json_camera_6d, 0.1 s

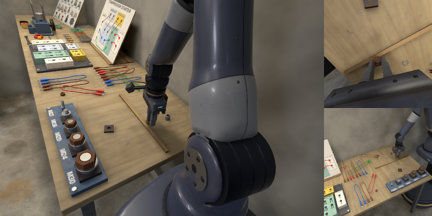R -42 46 673, -15 79 60, -37 -61 70, 23. Base. Camera 483, 15 -79 -59
{"arm": {"position": [-0.042, 0.046, 0.673], "rotation": [-0.918, 0.120, -0.379, -0.370, -0.607, 0.703], "gripper": 0.023}, "base": [0.000, 0.000, 0.000]}

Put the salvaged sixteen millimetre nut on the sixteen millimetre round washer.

{"arm": {"position": [-0.068, 0.036, 0.664], "rotation": [-0.848, 0.212, -0.485, -0.509, -0.581, 0.635], "gripper": 0.000}, "base": [0.000, 0.000, 0.000]}
